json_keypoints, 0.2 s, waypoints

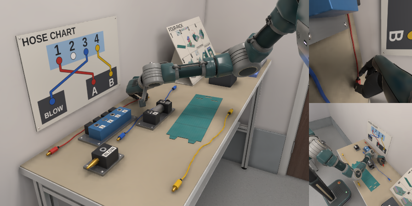R 590 -378 13, -6 -66 -75, 100 -9 0, 10, tips 15 28 124, 15 63 125, 7 43 72, -10 41 64, -21 39 57. Base. Camera 231 612 488, 26 -87 -43, -96 -29 0
{"arm": {"points": [597.3, -298.6, 102.8, 575.5, -376.5, 12.9, 605.3, -379.2, 13.0], "thumb": [14.5, 28.5, 124.1], "index": [15.2, 63.4, 125.2], "middle": [6.6, 43.3, 71.6], "ring": [-9.8, 40.5, 63.6], "little": [-21.5, 39.1, 57.4]}, "base": [0.0, 0.0, 0.000]}

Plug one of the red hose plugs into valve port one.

{"arm": {"points": [597.5, -299.6, 101.1, 579.7, -377.9, 11.3, 601.2, -379.8, 11.3], "thumb": [16.0, 38.0, 122.0], "index": [16.7, 55.9, 123.2], "middle": [6.6, 43.5, 71.1], "ring": [-9.9, 40.5, 63.5], "little": [-21.3, 39.2, 57.7]}, "base": [-0.1, -0.1, 0.000]}
